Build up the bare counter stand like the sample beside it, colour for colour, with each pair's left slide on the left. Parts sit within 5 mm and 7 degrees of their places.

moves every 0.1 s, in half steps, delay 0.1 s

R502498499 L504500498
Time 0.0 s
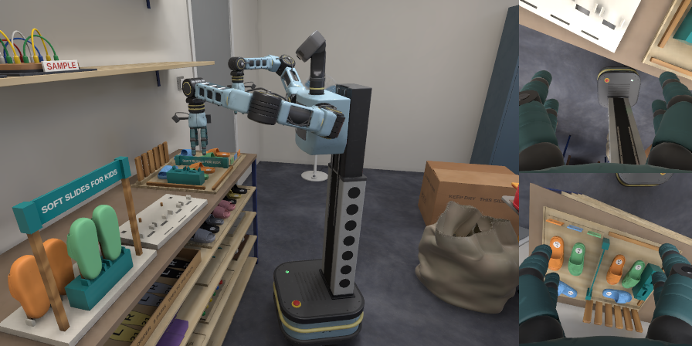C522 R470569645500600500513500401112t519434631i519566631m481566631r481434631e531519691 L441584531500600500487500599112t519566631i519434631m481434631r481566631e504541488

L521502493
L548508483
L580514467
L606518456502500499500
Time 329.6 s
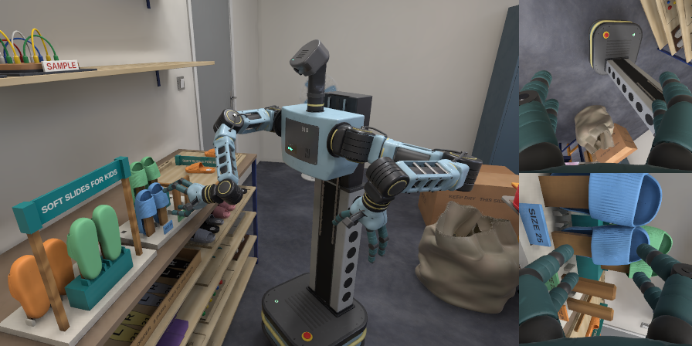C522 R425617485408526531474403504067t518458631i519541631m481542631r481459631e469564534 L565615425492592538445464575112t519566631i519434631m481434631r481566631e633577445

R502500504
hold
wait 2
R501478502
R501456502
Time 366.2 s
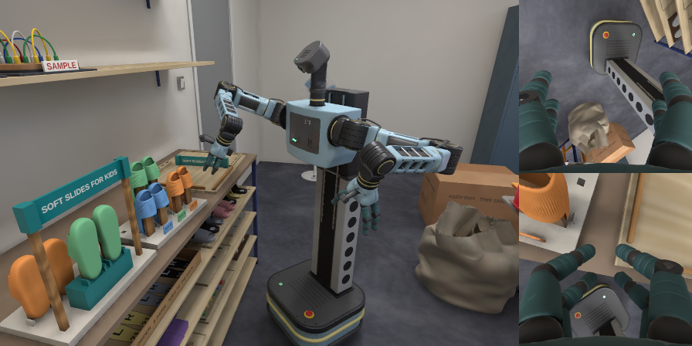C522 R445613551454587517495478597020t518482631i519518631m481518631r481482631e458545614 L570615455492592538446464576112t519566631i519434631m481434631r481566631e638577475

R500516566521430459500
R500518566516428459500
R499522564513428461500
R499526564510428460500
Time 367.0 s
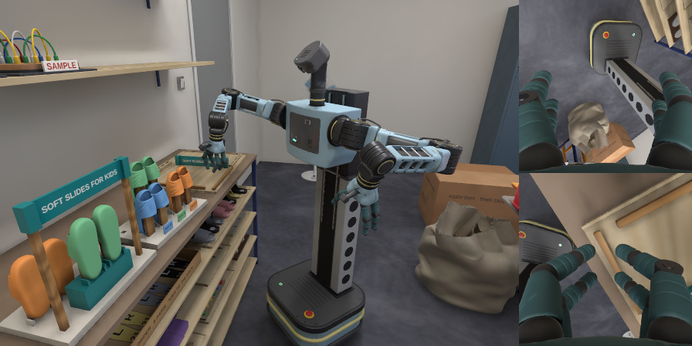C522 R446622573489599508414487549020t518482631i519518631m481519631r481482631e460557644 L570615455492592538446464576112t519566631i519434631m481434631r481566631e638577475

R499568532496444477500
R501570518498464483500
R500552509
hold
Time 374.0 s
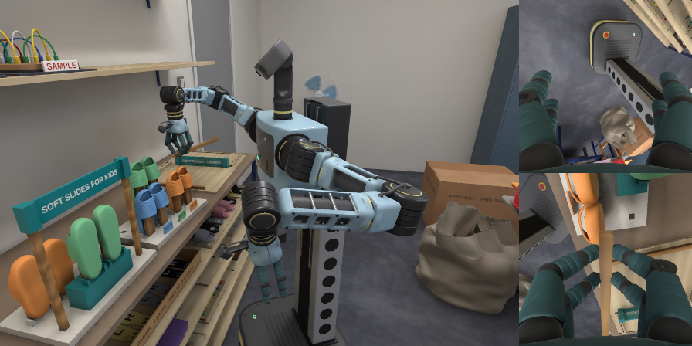C522 R419591538502600505409500542008t518488630i519513631m481512631r481488631e449548604 L503615392502592539467464587112t519566631i519434631m481434631r481566631e573578393

hold
hold
hold
hold
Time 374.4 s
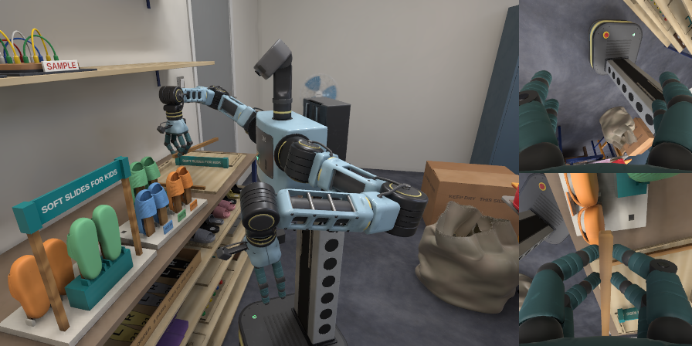C522 R419591537502600505409500542008t518488630i519513631m481512631r481488631e449548604 L502615392502592539467464587112t519566631i519434631m481434631r481566631e573578393

R496472493504510511500
R491442480506522524500
R482412460508534539500
R472398440507544551500
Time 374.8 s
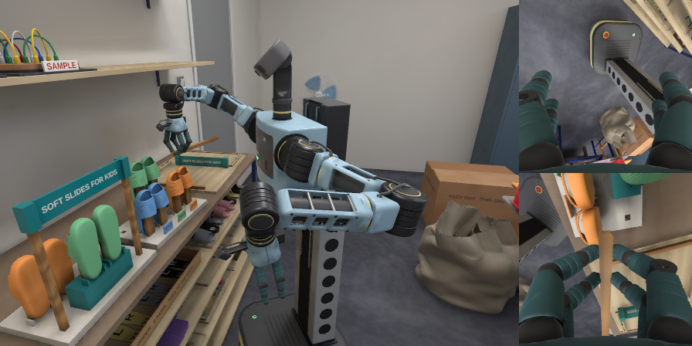C522 R418588536497600506412494547008t518488630i519513631m481512631r481488631e448546602 L502615392502592539467464587112t519566631i519434631m481434631r481566631e573578393

R463394424506548556500e492416415
R456396417502550563500e497414403
R455402413499550564500e504420400
R454406411494548567500e508430395
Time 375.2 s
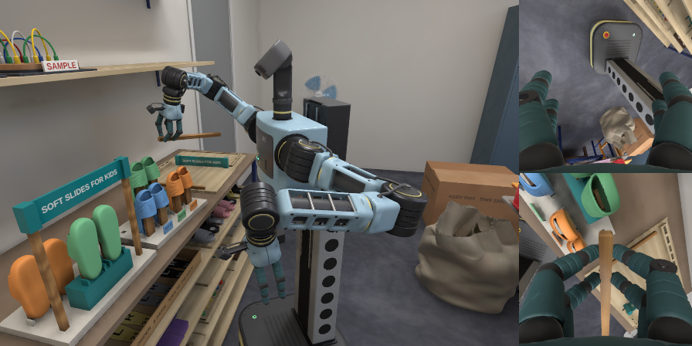C522 R412571525470594515432468567008t518488630i519513631m481512631r481488631e447534590 L502615391502592539467464587112t519566631i519434631m481434631r481566631e573578393

R453410410489546568500e512438393
R452414408486542569500e516448393
R450418409481538570500e518458392
R450424409479536571500
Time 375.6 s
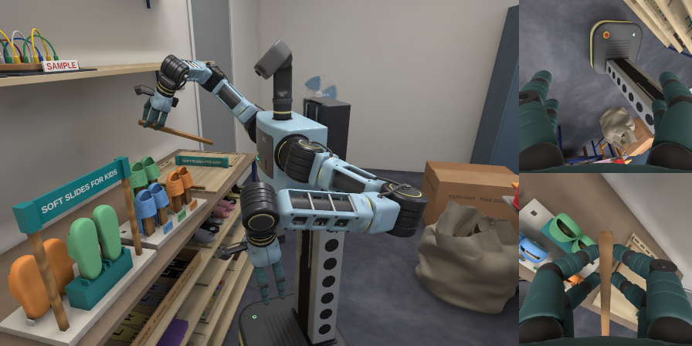C522 R403555510442578523469453582008t518488630i519513631m481512631r481488631e449523572 L502615391502592539467464587112t519566631i519434631m481434631r481566631e573578393

R448428410476532573500
R449434412474528574500t500510496i500481491m500482491
R450440413470524574500
R451448415468520575500
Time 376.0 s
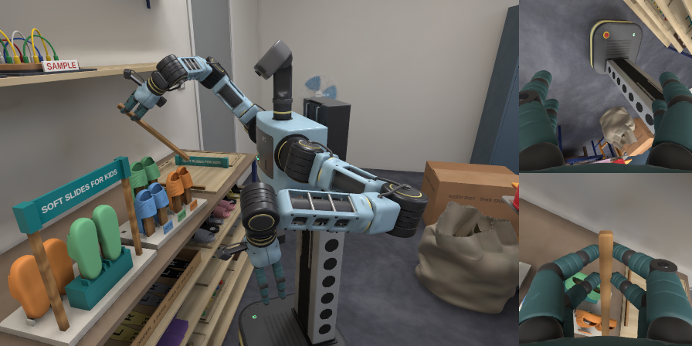C522 R393541493419550529509461592008t518488630i519513631m481512631r481488631e453519550 L502615391502592539467464587112t519566631i519434631m481434631r481566631e573578393

R451460420468514575500
R455476427467510573500
R465508444471506564500
R477542462477502549500
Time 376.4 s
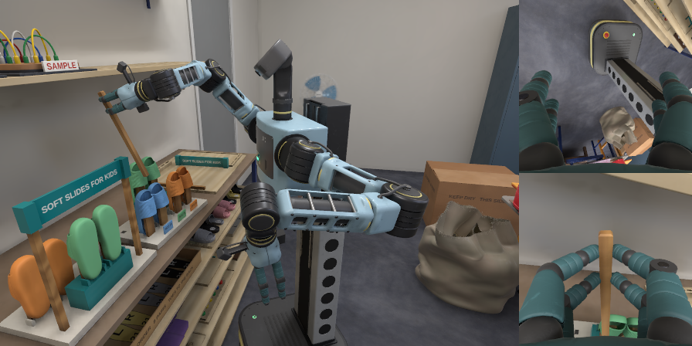C522 R385535480408524531528483595008t518488630i519513631m481512631r481488631e454521538 L502615391502592539467464587112t519566631i519434631m481434631r481566631e573578393

R488570482485500531500
R494586494
R500592500
R502594504
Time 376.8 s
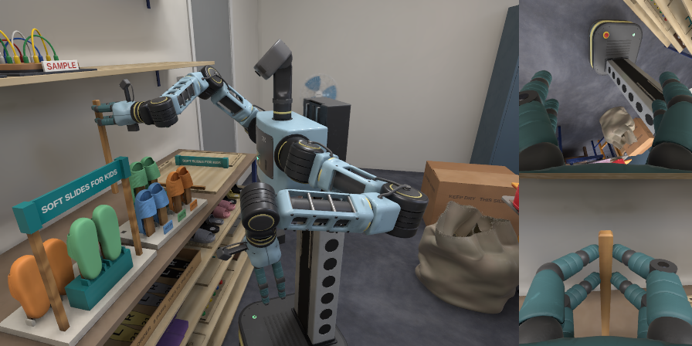C522 R382545475405506531531500595008t518488630i519513631m481512631r481488631e451527531 L502615391502592539467464587112t519566631i519434631m481434631r481566631e573578393

R502594504500500500500
R502594504
R502594504
R502594504
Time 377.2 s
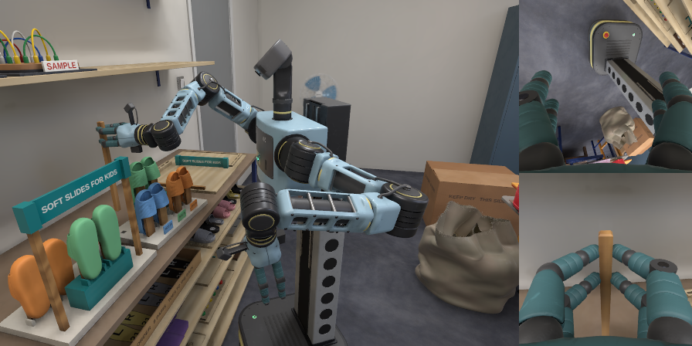C522 R382559475405505530531500595008t518488630i519513631m481512631r481488631e449531530 L502615391502592539467464587112t519566631i519434631m481434631r481566631e573578393

R502588504
R502578504
R502552504
hold
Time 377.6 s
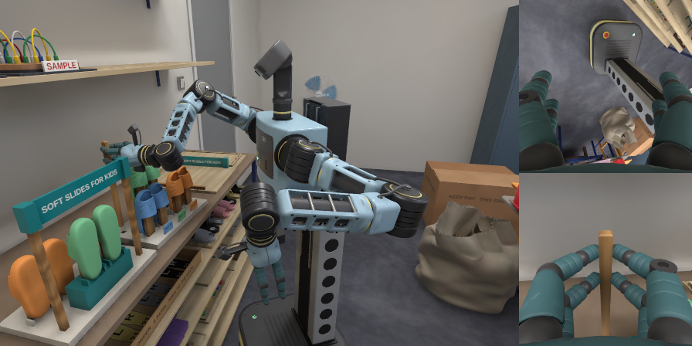C522 R382574475405505531531500595008t518488630i519513631m481512631r481488631e446538526 L502615391502592539467464587112t519566631i519434631m481434631r481566631e573578393

R502508504
hold
hold
hold
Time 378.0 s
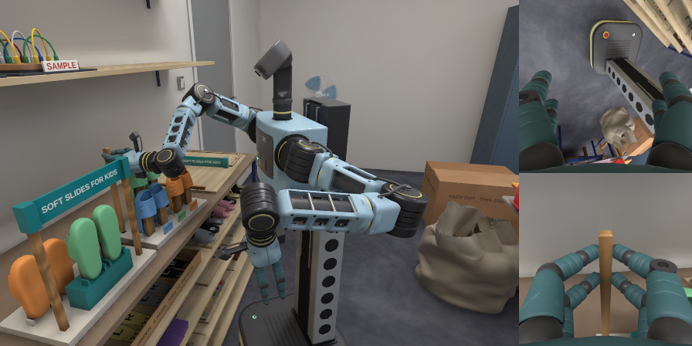C522 R382578475405505531531500595008t518488630i519513631m481512631r481488631e445539526 L502615391502592539467464587112t519566631i519434631m481434631r481566631e573578393

hold
hold
R503496505
hold
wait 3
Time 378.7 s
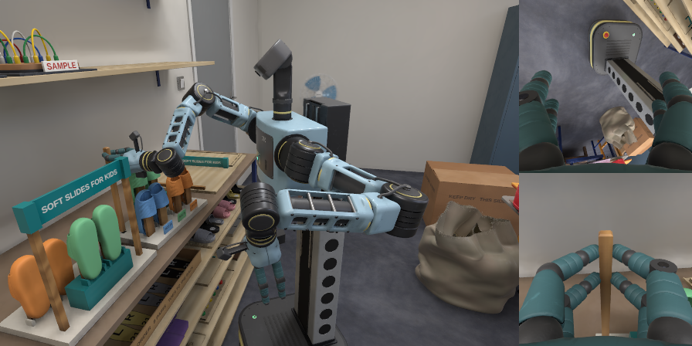C522 R382578475405505531531500595008t518488630i519513631m481512631r481488631e445539526 L502615391502592539467464587112t519566631i519434631m481434631r481566631e573578393

hold
R499500503501502497500
R499502503502502495500
R501506502
R501510502
R501512502
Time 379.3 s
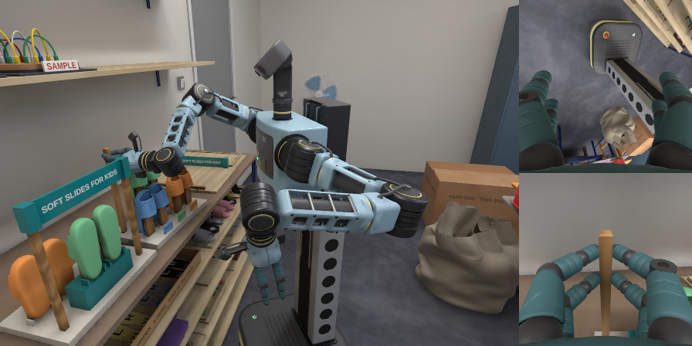C522 R382579475405507531531498595008t518488630i519513631m481512631r481488631e445540526 L502615391502592539467464587112t519566631i519434631m481434631r481566631e573578393

R502514504
R502516504
R499498503
hold
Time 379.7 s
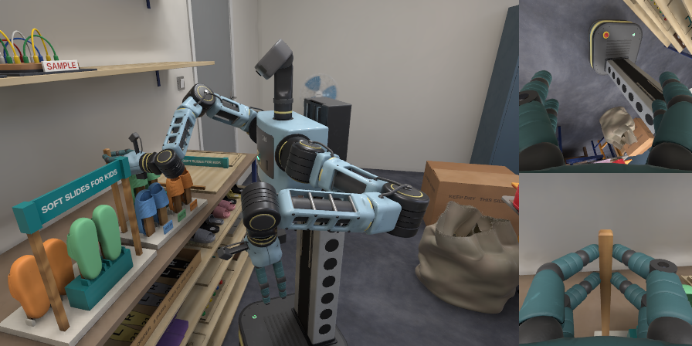C522 R382579475405507532531499595008t519488630i519513631m481512631r481488631e445540525 L503615392502592539467464587112t519566631i519434631m481434631r481566631e573578393

hold
hold
hold
R505500504
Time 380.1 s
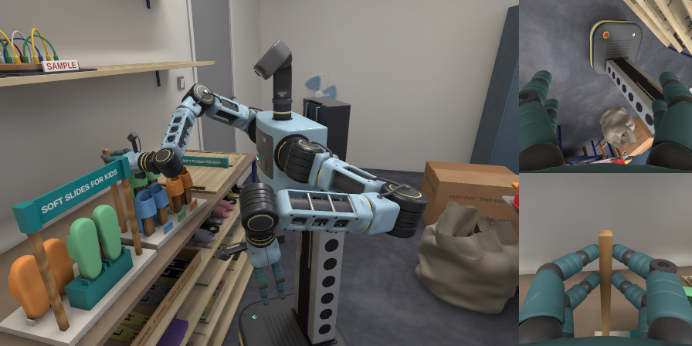C522 R382579475405508531531498595008t519488631i519513631m481512631r481488631e445540526 L502615391502592539467464587112t519566631i519434631m481434631r481566631e573578393

R504498503
R505496504
R506492503
R505492504498500501500
hold
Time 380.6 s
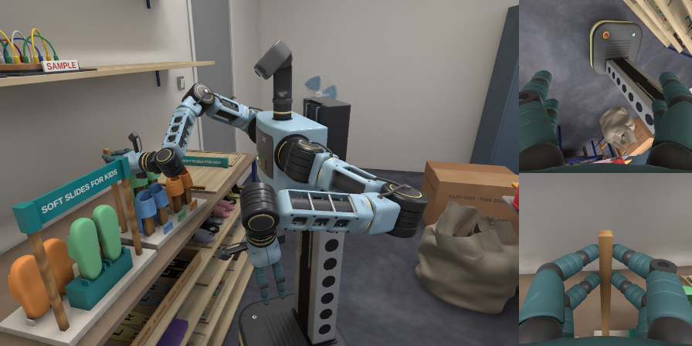C522 R382579475405508531531498595008t519488631i519513631m481512631r481488631e445539526 L502615391502592539467464587112t519566631i519434631m481434631r481566631e573578393

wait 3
R501500502
R501500502499500498500
R498504501
R499508503
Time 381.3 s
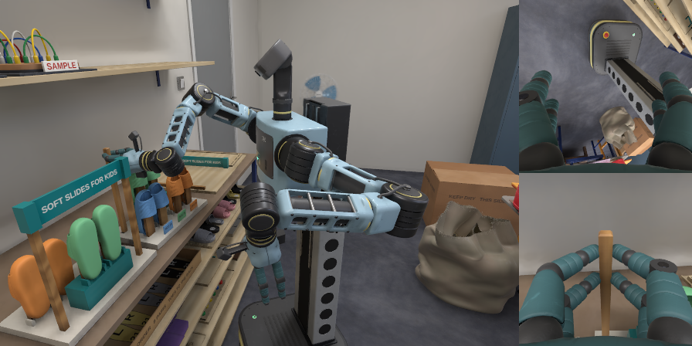C522 R382578475405508531531499595008t519488631i519513631m481512631r481488631e445539526 L502615391502592539467464587112t519566631i519434631m481434631r481566631e573578393

R501512502
R502512504
R502498504
R499498503
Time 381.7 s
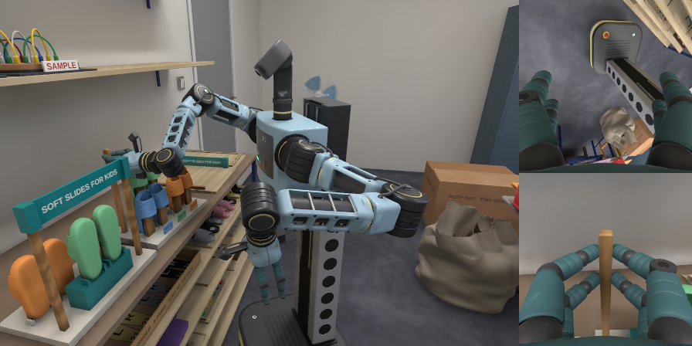C522 R382579475405508531531499595008t519488631i519513631m481512631r481488631e445540526 L503615391502592539467464587112t519566631i519434631m481434631r481566631e573578393

hold
hold
hold
hold
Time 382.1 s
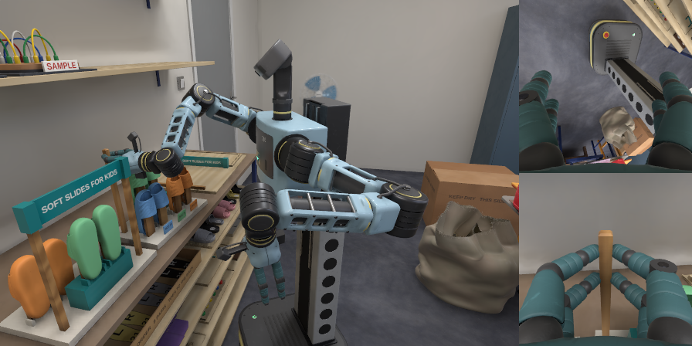C522 R382579475405508531531499595008t519488631i519513631m481512631r481488631e445540526 L502615391502592539467464587112t519566631i519434631m481434631r481566631e573578393

hold
R502500504
R502502504
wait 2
R501504502
hold
R501502502
R500500504
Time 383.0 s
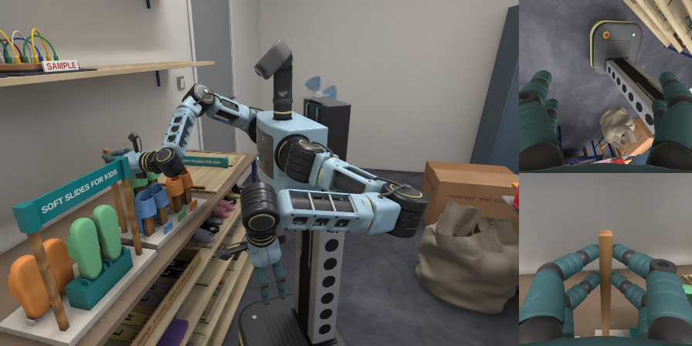C522 R382579475405508531531499595008t519488631i519513631m481512631r481488631e445540526 L502615391502592539467464587112t519566631i519434631m481434631r481566631e573578393

hold
R500498504
R504496503
R506498503
R505500502
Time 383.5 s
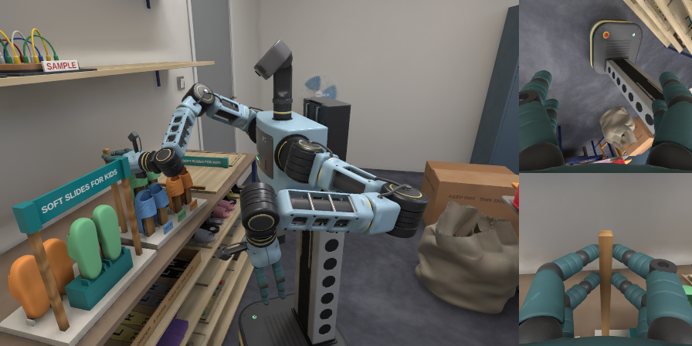C522 R382579475405508531531499595008t519488631i519513631m481512630r481488631e445540526 L502615391502592539467464587112t519566631i519434631m481434631r481566631e573578393

R504502503
hold
R501504502
R499504503
hold
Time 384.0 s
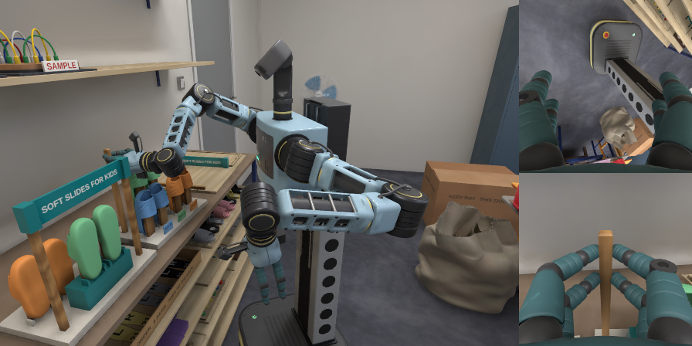C522 R382579475405508531531499595008t519488631i519513631m481512631r481488631e445540526 L502615391502592539467464587112t519566631i519434631m481434631r481566631e573578393

hold
R499500503
R498500501
R497500499
R496498502
R499498503
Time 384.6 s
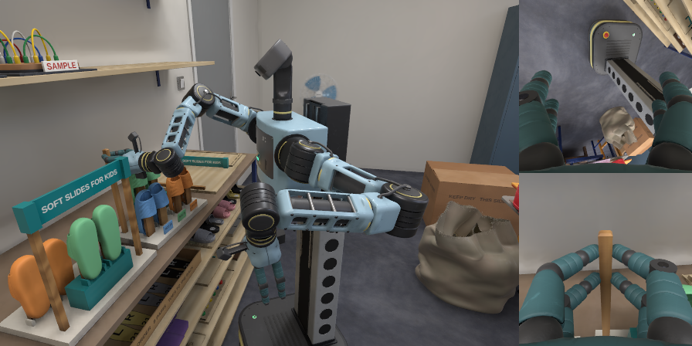C522 R382579475405508531531499595008t519488631i519512631m481512631r481488631e445540526 L502615391502592539467464587112t519566631i519434631m481434631r481566631e573578393

R502500504
R503502505
hold
hold
R501502502
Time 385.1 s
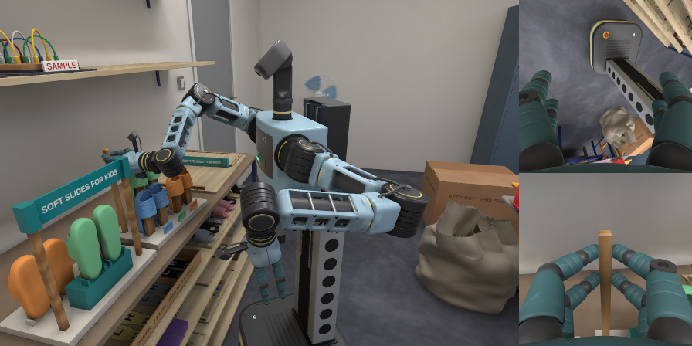C522 R382579475405508531531499595008t519488631i519513631m481512630r481488631e445540526 L502615391502592539467464587112t519566631i519434631m481434631r481566631e573578393

hold
R499500503
R498500505
R499500507
R502496508
R504498507t500509497i500481490r500519491
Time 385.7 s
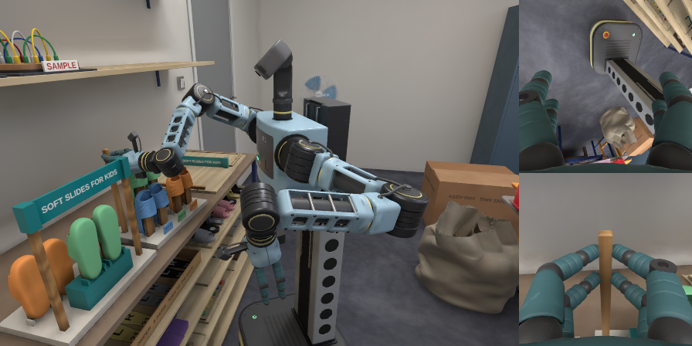C522 R382579476405508531531499595008t519488631i519513631m481512630r481488631e445540526 L502615391502592539467464587112t519566631i519434631m481434631r481566631e573578393

R504500503
hold
R503502501
R502504504
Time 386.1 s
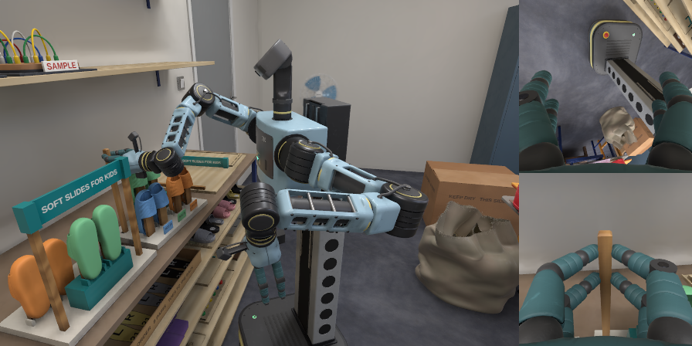C522 R382579476405508531531499595008t519487631i519512630m481512630r481488631e445540526 L502615391502592539467464587112t519566631i519434631m481434631r481566631e573578393

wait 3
R501500502
hold
R504500503
R505498502
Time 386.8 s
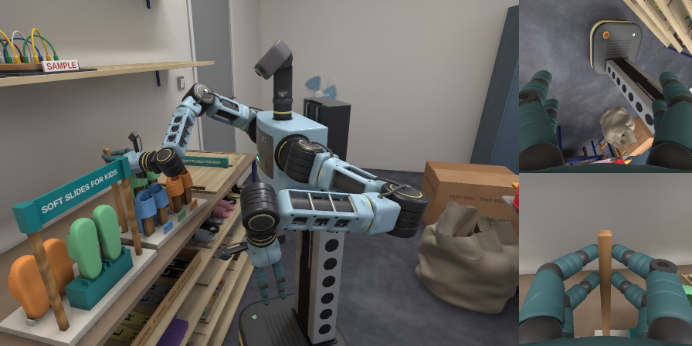C522 R382579476405508531531499595008t519487631i519512630m481512630r481488631e445540526 L502615391502592539467464587112t519566631i519434631m481434631r481566631e573578393

hold
R505498502
R504496500
hold
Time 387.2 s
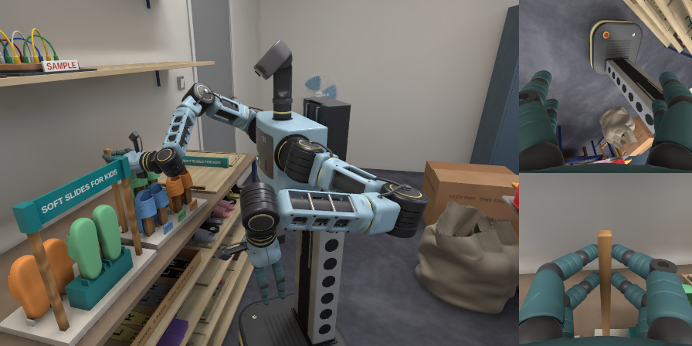C522 R383579475405508531531499595008t519487631i519512630m481512630r481488631e445539526 L502615391502592539467464587112t519566631i519434631m481434631r481566631e573578393

R503498501
R501502502t500511495i500482491m500483492
R501504502
R501504502
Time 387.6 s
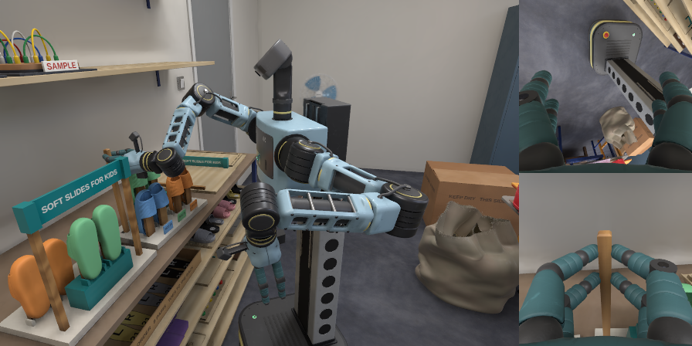C522 R383579475405508531531499595008t518487631i519512630m481512630r481488631e445540526 L502615391502592539467464587112t519566631i519434631m481434631r481566631e573578393

R502506504
R500506504
R497504504
R496500502
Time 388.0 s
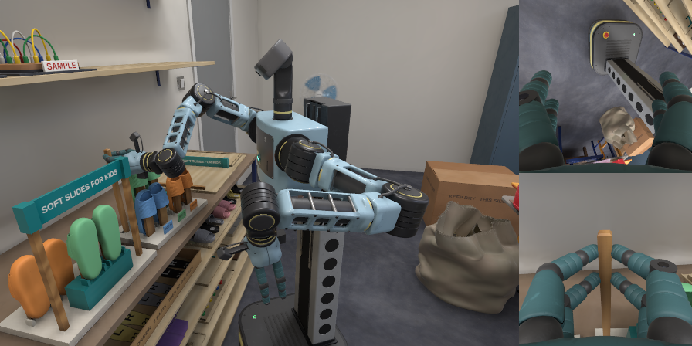C522 R383579475405508531531499595008t519487631i519512630m481512630r481488631e445540526 L503615391502592539467464587112t519566631i519434631m481434631r481566631e573578393

R496500500
hold
R498498501
hold
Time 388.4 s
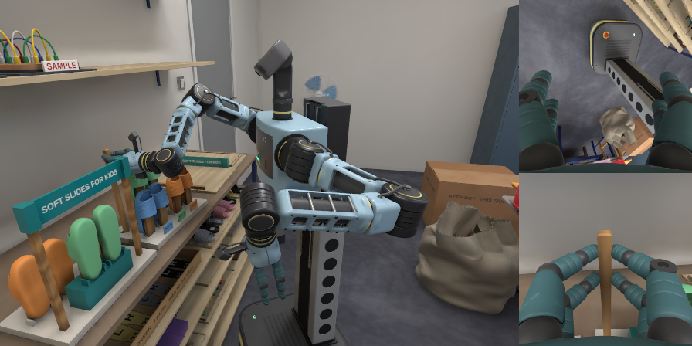C522 R382579475405508531531499595008t519487631i519512630m481512630r481488631e445540526 L502615391502592539467464587112t519566631i519434631m481434631r481566631e573578393

hold
R499496503
hold
R499498503
R502502504
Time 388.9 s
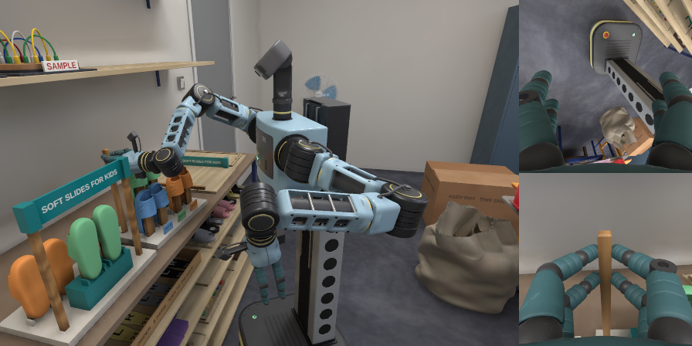C522 R382579475405508531531499595008t518487631i519512630m481512630r481488631e445540526 L502615391502592539467464587112t519566631i519434631m481434631r481566631e573578393

R502504504
R502506504
hold
R502506504
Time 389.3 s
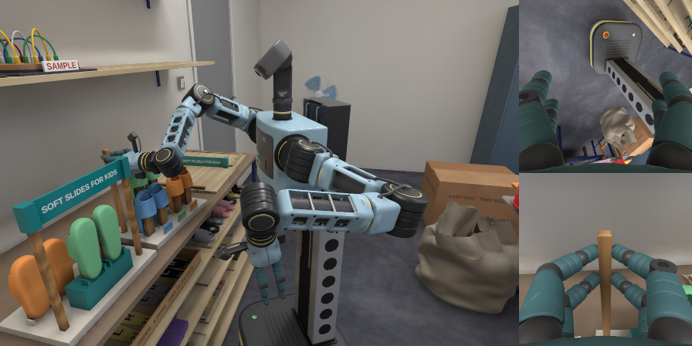C522 R382579475405508531531499595008t519487631i519512630m481512630r481488631e445540525 L502615391502592539467464587112t519566631i519434631m481434631r481566631e573578393

R501506502
R499504503
R497502504
hold
R498500505
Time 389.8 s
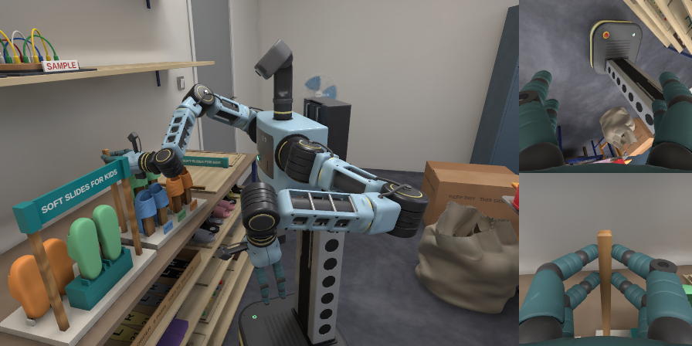C522 R382579475405508531531499595008t519487631i519512630m481512630r481488631e445540525 L502615391502592539467464587112t519566631i519434631m481434631r481566631e573578393

R499498507
hold
R504496507
R504496507
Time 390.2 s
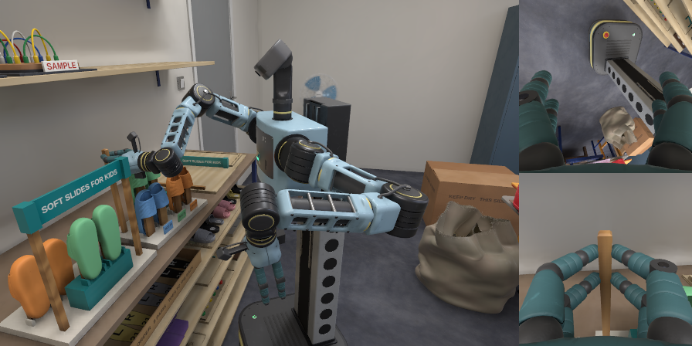C522 R381579475405508531531499595008t519487631i519512630m481512630r481488631e445540526 L502615391502592539467464587112t519566631i519434631m481434631r481566631e573578393

R504498507
R503502505
R502504504
R502506504
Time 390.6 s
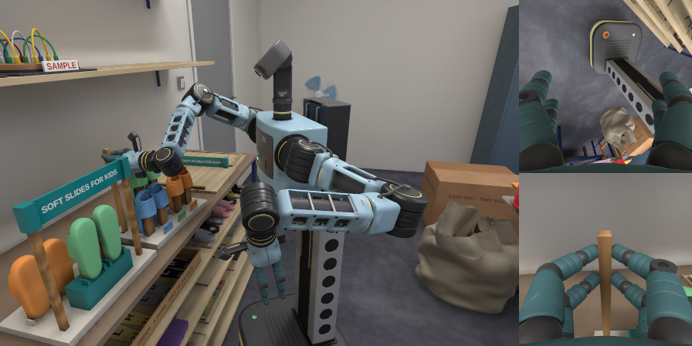C522 R381579476405508531531499595008t518487631i519512630m481512630r481488631e445540526 L502615391502592539467464587112t519566631i519434631m481434631r481566631e573578393

hold
R501506502
R499504498
R498502501i500483492r500520490
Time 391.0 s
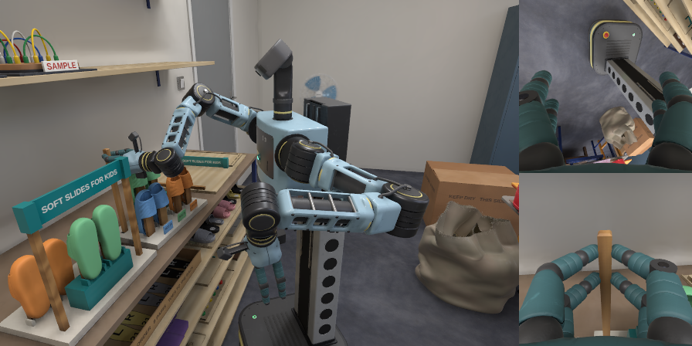C522 R382579476405508531531499595008t519487631i519512630m481512630r481488631e445540526 L503615391502592539467464587112t519566631i519434631m481434631r481566631e573578393

R500500504
R503500505
R506498506
hold
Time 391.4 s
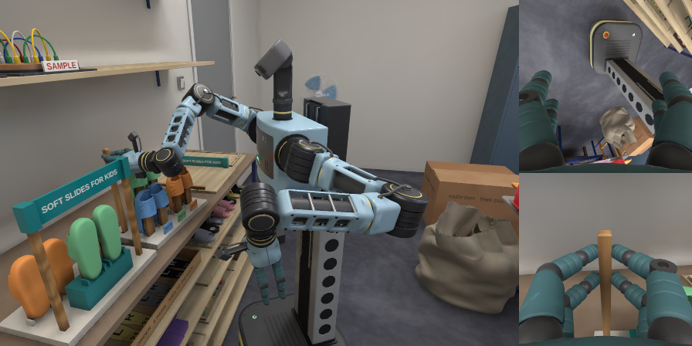C522 R381579476405508531531499595008t519487631i519512630m481512630r481488631e445540526 L502615391502592539467464587112t519566631i519434631m481434631r481566631e573578393

R506498503
R505496502
R505498502
R505500502
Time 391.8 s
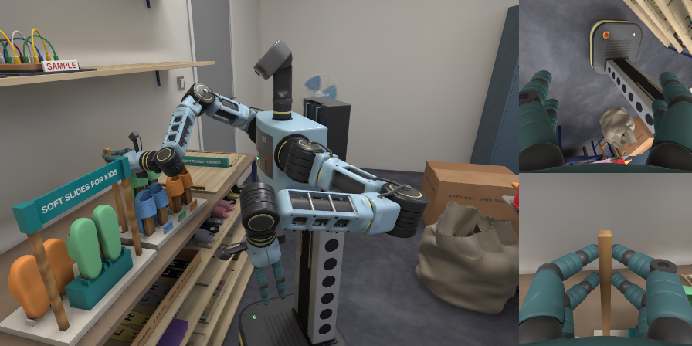C522 R382579476405508531531499595008t518488630i519512630m481512630r481488631e445539527 L502615391502592539467464587112t519566631i519434631m481434631r481566631e573578393

R504502503
R502504504
R502506504
hold
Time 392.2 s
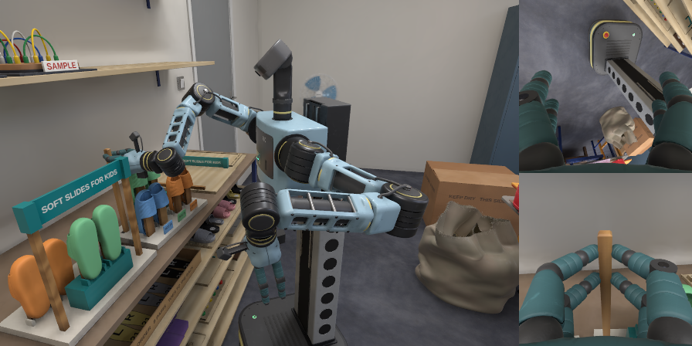C522 R383579476405508531531499595008t519488630i519512630m481512630r481488631e445539526 L502615391502592539467464587112t519566631i519434631m481434631r481566631e573578393

R499504503
hold
R498500501
hold
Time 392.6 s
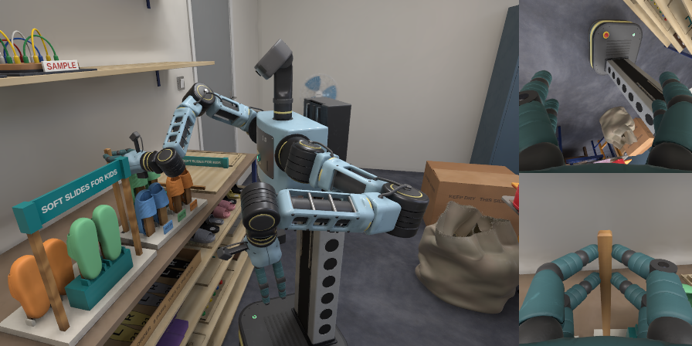C522 R383579476405508531531499595008t519488631i519512630m481512630r481488631e445540526 L503615391502592539467464587112t519566631i519434631m481434631r481566631e573578393

hold
R504498500
hold
R505496502
R504496500
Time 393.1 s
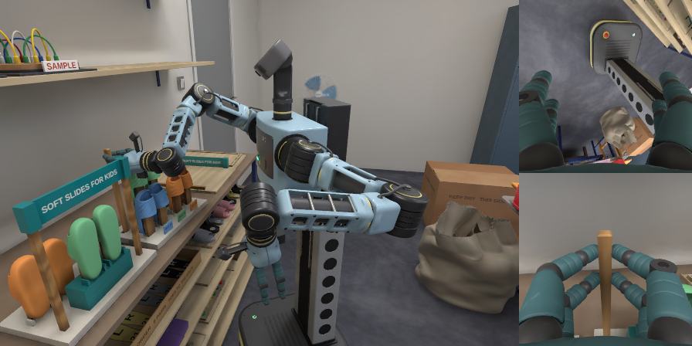C522 R383579475405508531531499595008t518487631i519512630m481512630r481488631e445539526 L502615391502592539467464587112t519566631i519434631m481434631r481566631e573578393

R503498501
R503500501
R501504502
R501504502
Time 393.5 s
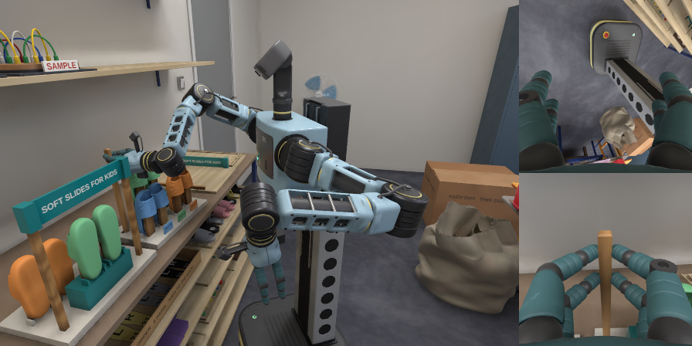C522 R383579475405508531531499595008t518488630i519512630m481512630r481488631e445539526 L502615391502592539467464587112t519566631i519434631m481434631r481566631e573578393

R501506502
R500506504
hold
R497502504
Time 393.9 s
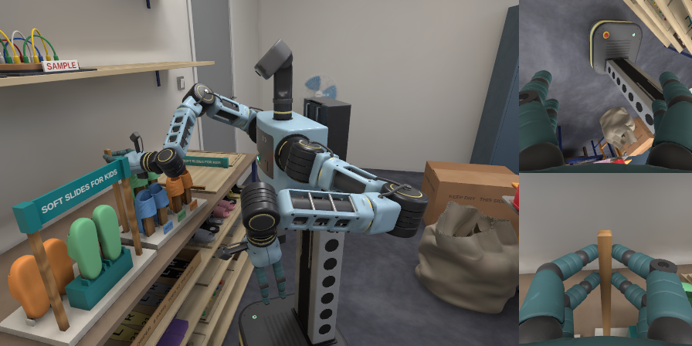C522 R383579475405508531531499595008t519488631i519512630m481512630r481488631e445540526 L503615391502592539467464587112t519566631i519434631m481434631r481566631e573578393

R497500499
R497500499
R497498499
hold
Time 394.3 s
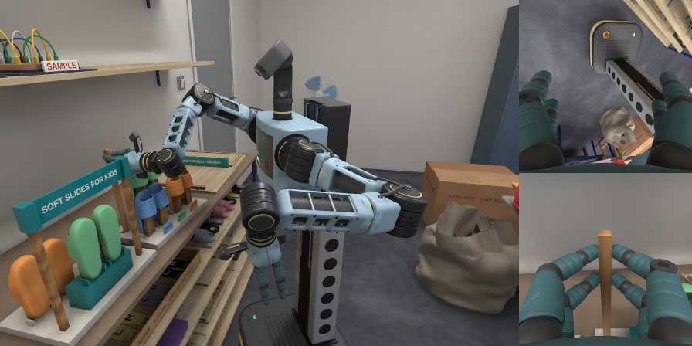C522 R382579475405508531531499595008t519487631i519512630m481512630r481488631e445540525 L502615391502592539467464587112t519566631i519434631m481434631r481566631e573578393

R503498501
R501496502
hold
R499498503
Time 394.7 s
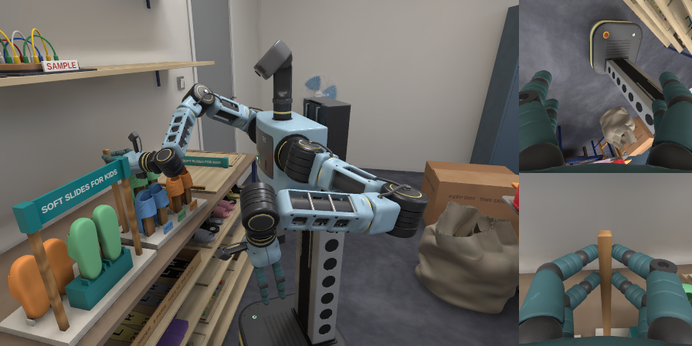C522 R382579474405508531531499595008t518488630i519512630m481512630r481488631e445540525 L502615391502592539467464587112t519566631i519434631m481434631r481566631e573578393

R502502504
R502504504
R502506504
R501506502
